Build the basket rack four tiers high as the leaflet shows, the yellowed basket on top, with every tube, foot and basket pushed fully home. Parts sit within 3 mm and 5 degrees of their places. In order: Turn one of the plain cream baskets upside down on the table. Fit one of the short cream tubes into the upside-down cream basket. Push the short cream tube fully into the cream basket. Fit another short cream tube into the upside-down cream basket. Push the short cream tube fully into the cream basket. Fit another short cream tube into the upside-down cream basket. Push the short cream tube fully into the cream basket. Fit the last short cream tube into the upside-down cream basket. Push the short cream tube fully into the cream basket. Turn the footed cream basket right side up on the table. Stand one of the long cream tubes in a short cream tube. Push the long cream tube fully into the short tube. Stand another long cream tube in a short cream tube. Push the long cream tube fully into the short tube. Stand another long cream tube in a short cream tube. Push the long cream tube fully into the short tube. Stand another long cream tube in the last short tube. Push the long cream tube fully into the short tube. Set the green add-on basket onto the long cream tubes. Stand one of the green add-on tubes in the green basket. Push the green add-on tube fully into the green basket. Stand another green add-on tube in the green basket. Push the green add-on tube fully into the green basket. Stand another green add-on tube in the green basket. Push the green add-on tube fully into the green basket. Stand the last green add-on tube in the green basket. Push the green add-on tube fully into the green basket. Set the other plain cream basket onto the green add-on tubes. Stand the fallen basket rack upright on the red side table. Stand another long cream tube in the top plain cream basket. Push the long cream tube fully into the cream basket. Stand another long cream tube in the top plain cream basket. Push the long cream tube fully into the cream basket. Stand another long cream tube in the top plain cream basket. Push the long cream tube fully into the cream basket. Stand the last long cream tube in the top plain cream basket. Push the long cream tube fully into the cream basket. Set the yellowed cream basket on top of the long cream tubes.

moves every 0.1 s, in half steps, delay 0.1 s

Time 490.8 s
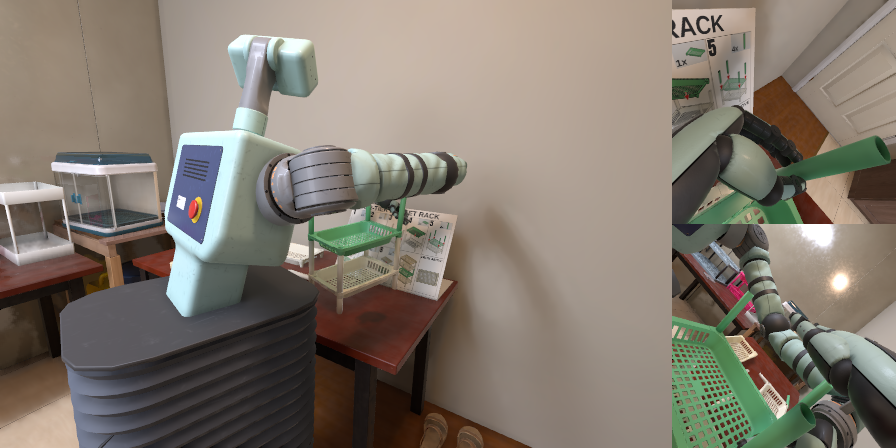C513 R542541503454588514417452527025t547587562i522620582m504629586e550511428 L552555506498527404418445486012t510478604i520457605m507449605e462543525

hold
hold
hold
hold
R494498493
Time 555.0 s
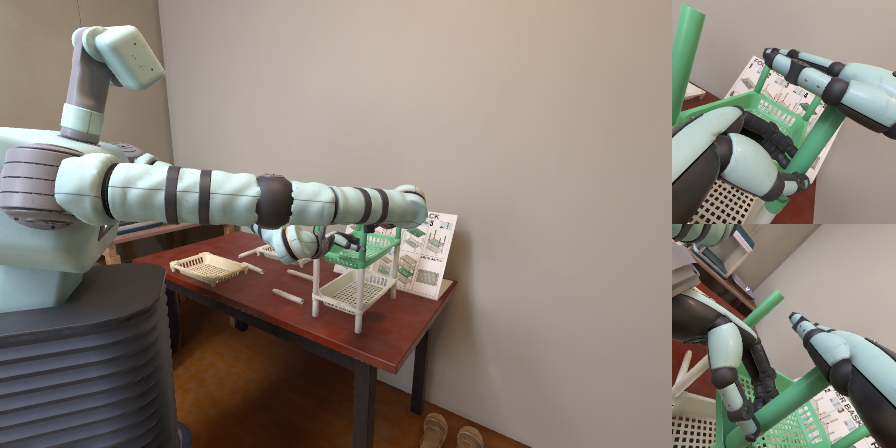C513 R512555451478588543461452578025t547587562i522620582m504629586e469521383 L514562449595531509508502400015t513478605i520450605m506451605e425537473

R488444424507500509500 Lt499502500i500497500m500497500
R484450418 L487494501t500507500i500492500m500490500
R482454419503500503500 L476492501496498498500t500509500i500488500m500487500
R478452422 L464484503491498496500t500506500
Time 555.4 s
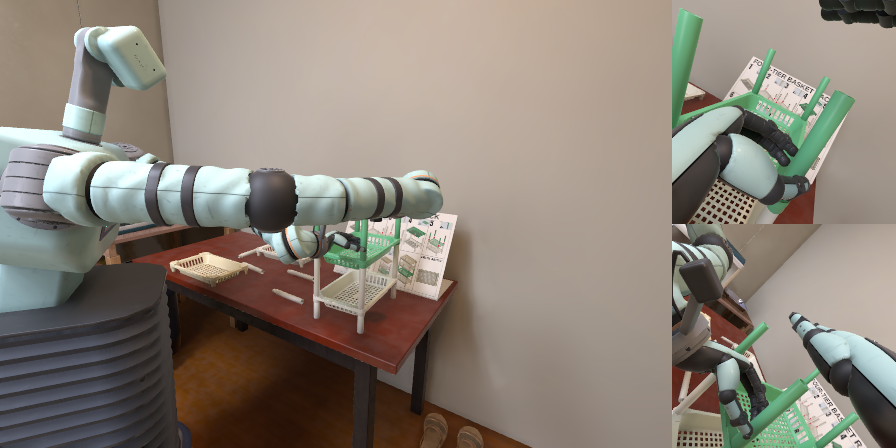C513 R512543435474585546464447577025t547587562i522620582m504629586e471516363 L513561449595531509508503400022t512481605i520446605m506446605e424537474

R471450423499498497500 L460472507485496494500t500502500
R465452427498498495500 L466460510480494492500
R461452432496498494500 L480452511472492489500
R464460442495498496500 L492450514469490487500
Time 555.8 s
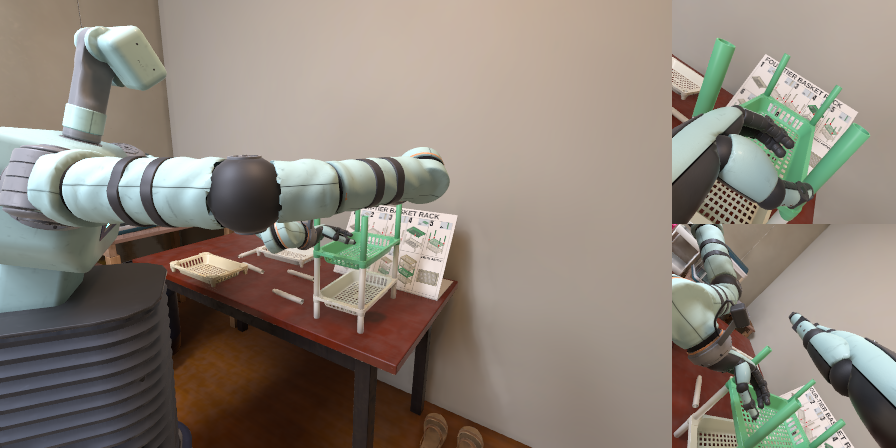C513 R507533418476585546463447577025t547587562i522620582m504629586e467511343 L506555450596528508511491401038t512486605i520436605m506436605e423541480

R473474461494498498500 L496454516469490487500
R484486481496500498500 L498456516467488486500
R492492494 L499460519467488486500
L497462518467488486500
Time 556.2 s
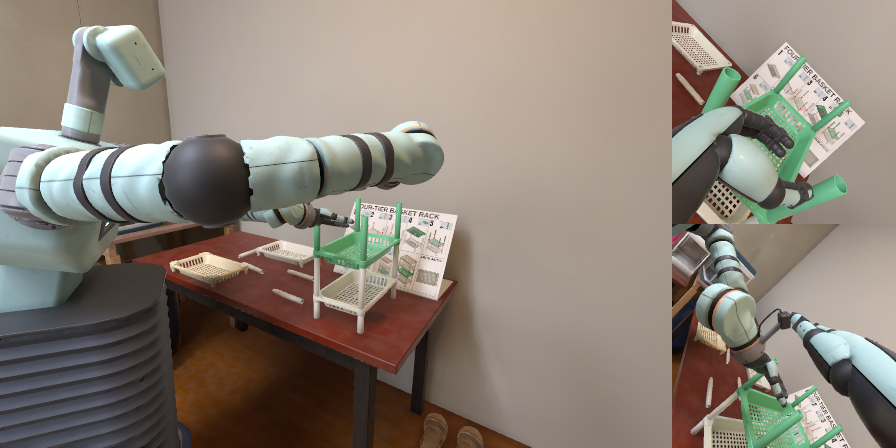C513 R502527409478587544461451578025t547587562i522620582m504629586e463506333 L505545453597521510516466408038t512486605i520436605m506436605e423541482

L497464518469486487500
L497464518469486485500
L496466520469486485500
L497470523469486485500
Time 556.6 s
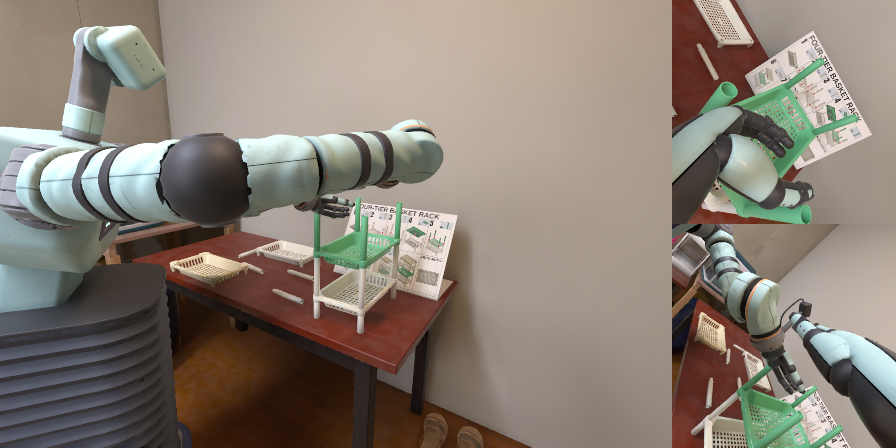C513 R502526409478587544461451578025t547587562i522620582m504629586e462506332 L505537457598513515520442421038t512486605i520436605m506436605e423541482

L497472523469484485500
L495472522469484487500
L495474522469484487500
L495476524471482486500
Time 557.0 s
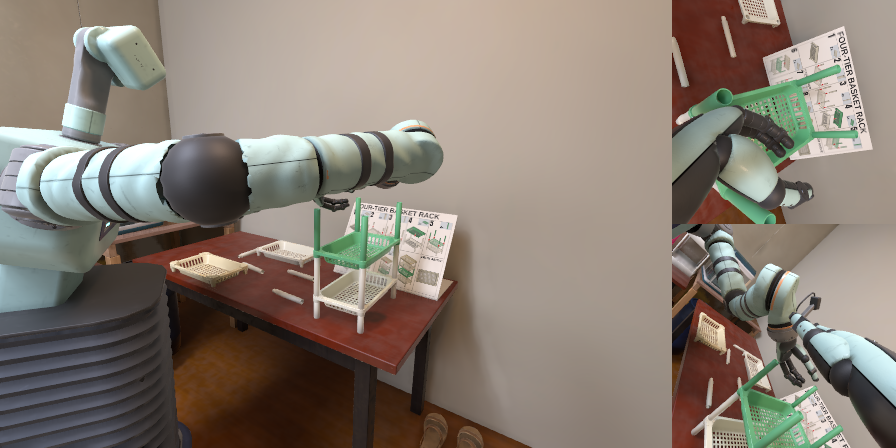C513 R502527409478587544461451578025t547587562i522620582m504629586e462506333 L505530463597508525521421443038t512486605i520436605m506436605e423541481

L494476526471482486500
L496478526471482486500
L496480526471482486500
L494482526471480486500
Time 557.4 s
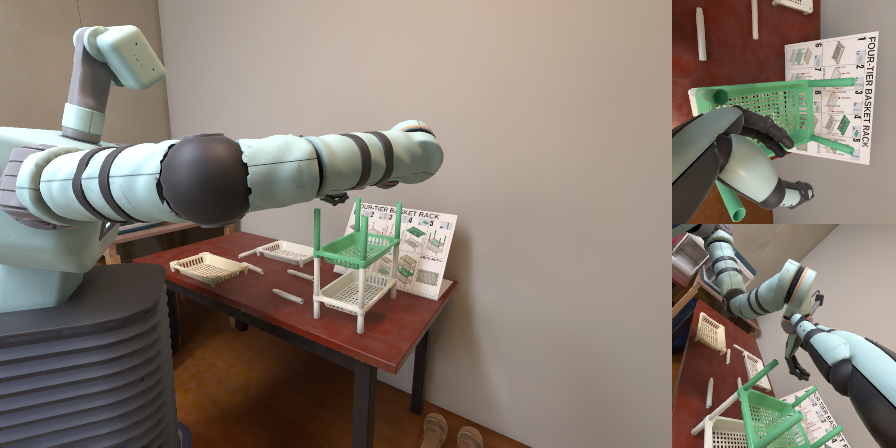C513 R502527409478587544461451578025t547587562i522620582m504629586e462506333 L505526468594505535519409462038t512486605i520436605m506436605e423541481

L494484526471480486500
L493484527471480486500
L492484529471480486500
L493488527473480487500
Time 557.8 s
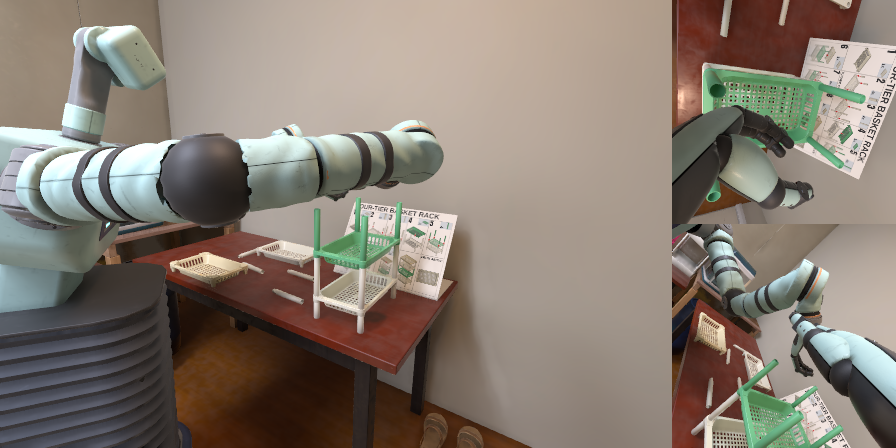C513 R502527409478587544461451578025t547587562i522620582m504629586e462506333 L504522475587505549512401489038t512486605i520436605m506436605e423541479

L493490527473478487500
L492490529473478487500
L490492530473478487500
L490494530473478487500
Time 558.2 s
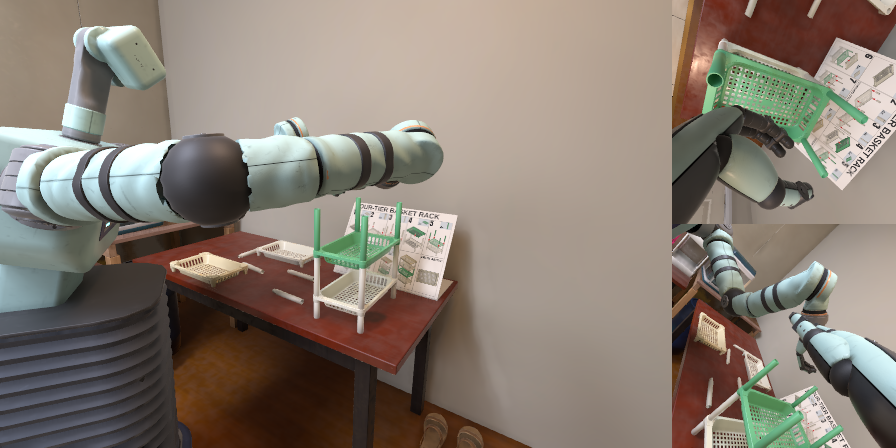C513 R502527409478587544461451578025t547587562i522620582m504629586e462506333 L503521481580508560503400509038t512486605i520436605m506436605e423541479

L490494530476478486500
L490496530476476486500
L491500533473476487500
L491502533473478487500
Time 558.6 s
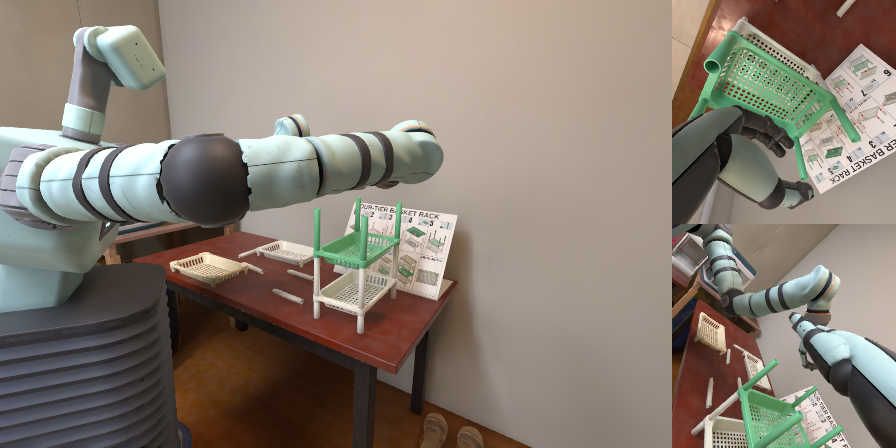C513 R502527409478587544461451578025t547587562i522620582m504629586e462506333 L501520487569513571489405528038t512486605i520436605m506436605e423542479

L488502534476476486500
L489500528481480488500
L493498512
L497498503498498499500
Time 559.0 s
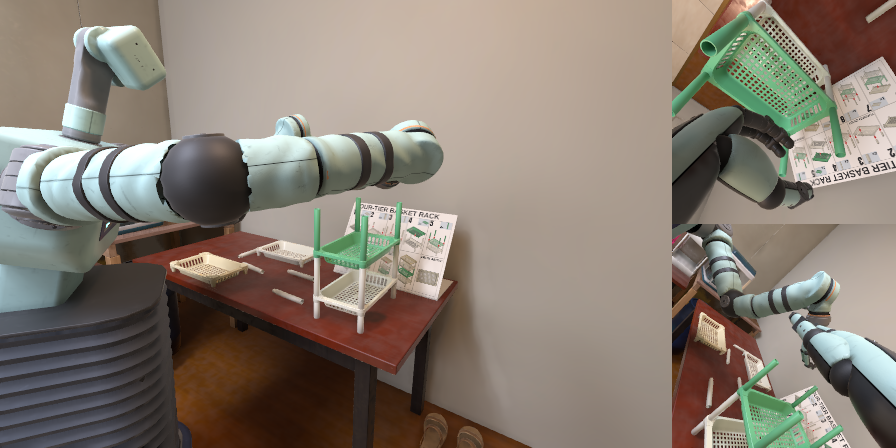C513 R502527409478587544461451578025t547587562i522620582m504629586e462506333 L499522495558520579474413542038t512486605i520436605m506436605e422543480

hold
hold
L496496500
hold
R498496504
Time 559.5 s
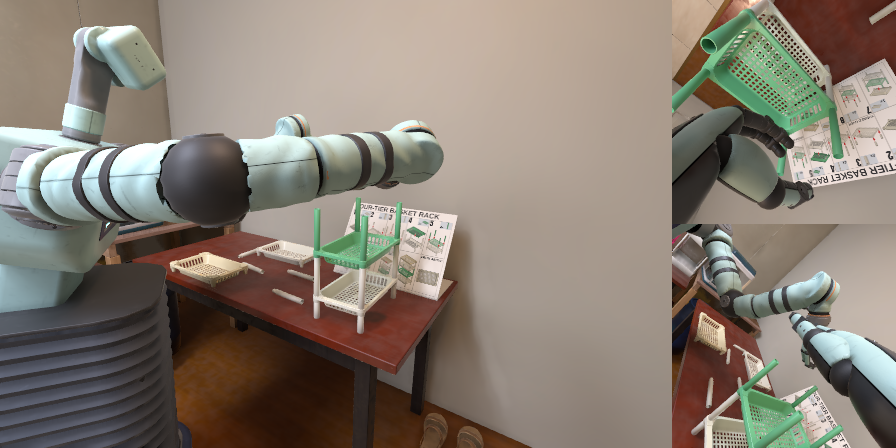C513 R502527409478587544461451578025t547587562i522620582m504629586e462506332 L499522495558521579473413542038t512486605i520436605m506436605e422543480

hold
hold
hold
L492500514490490494500
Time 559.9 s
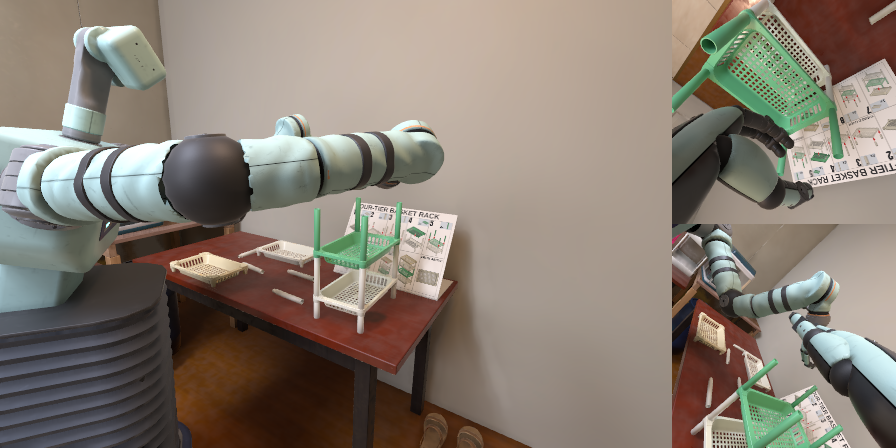C513 R502527409478587544461451578025t547587562i522620582m504629586e463506333 L499522495558521579474413542038t512486605i520436605m506436605e422543480

L488504530479478489500e497504518
L487508536476474486500e496504531
L487508538476476486500e495504539
L485510535476476486500e492504544
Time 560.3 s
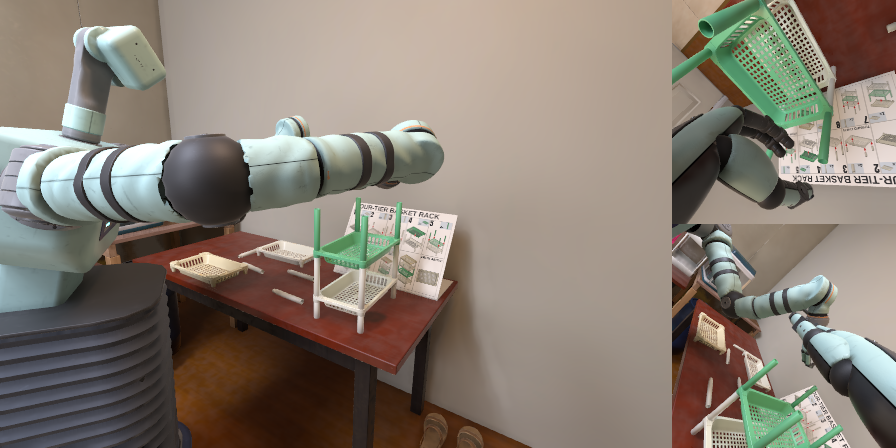C513 R502527409478587544461451578025t547587562i522620582m504629586e463506333 L497524501547528583459423549038t512486605i520436605m506436605e421544483

L485512535476474486500e490504546
L485512537476474486500e487506547
L483514536476476486500e486506550
L483516536477476486500e484508545
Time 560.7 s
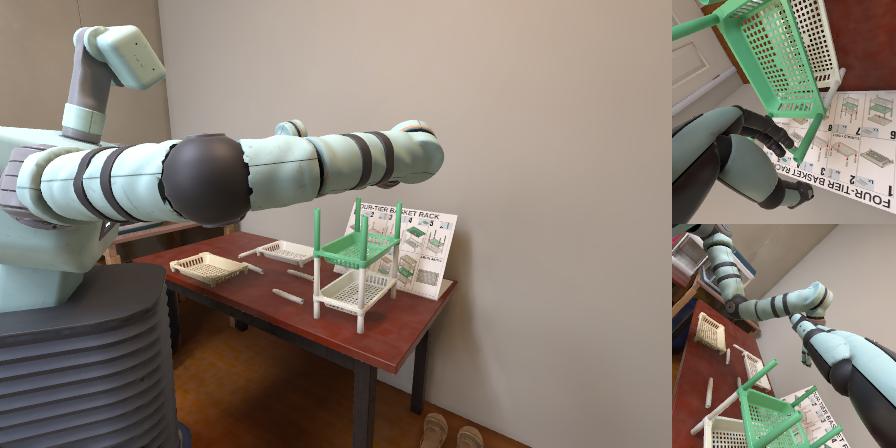C513 R502527409478587544461451578025t547587562i522620582m504629586e463506333 L494527509534540585441438552038t512486605i520436605m506436605e419546492

L482518538478474485500
L482518538478474485500
L482520538478474485500
L479522539478474485500
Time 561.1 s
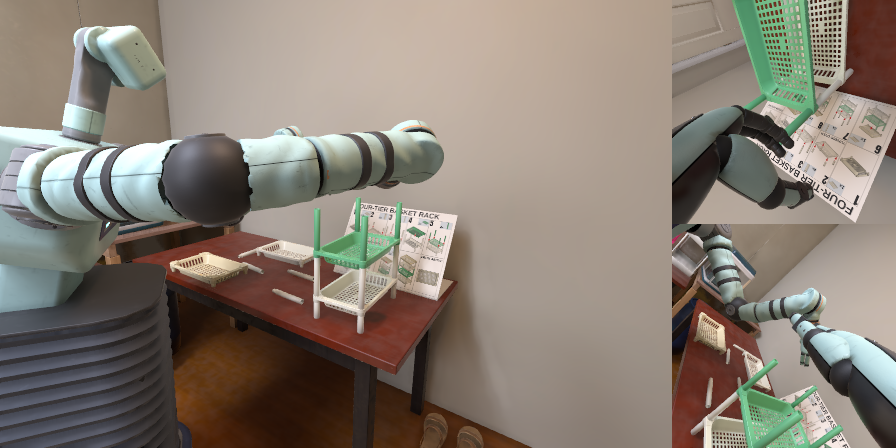C513 R502527409478587544461451578025t547587562i522620582m504629586e463506333 L490532517523551583425455548038t512486605i520436605m506436605e415549498

L479524541478474485500
L479524541480474485500
L479524541481472483500
L477526540481472483500
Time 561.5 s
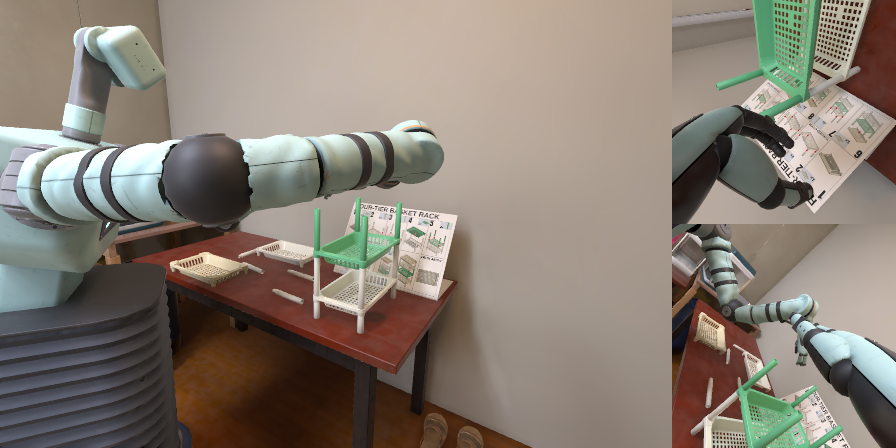C513 R502527409478587544461451578025t547587562i522620582m504629586e463506333 L486539526513562578412472538038t512486605i520436605m506436605e411554501

L477528540481474483500
L474530543481474483500
L474530543481472483500
L474532543483472482500
